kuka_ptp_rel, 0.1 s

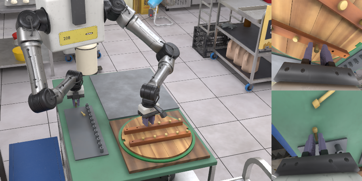R joints 42 10 -130 123 28 -83 -28, 47 -28 866, -8 3 -100, 32 95 0, 13. L joints 46 35 -72 94 55 -83 56, 482 177 926, 0 0 -100, 0 -100 0, 24. Torso joints 595. Base. Camera 1705 -666 1982, -73 46 -51, 52 85 1

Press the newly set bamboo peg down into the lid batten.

R: PTP_REL {A1 0.30, A2 -0.05, A3 0.34, A4 1.24, A5 0.40, A6 -1.05, A7 0.35}
L: PTP_REL {A1 0.33, A2 0.04, A3 0.20, A4 0.67, A5 0.26, A6 -0.71, A7 0.38}
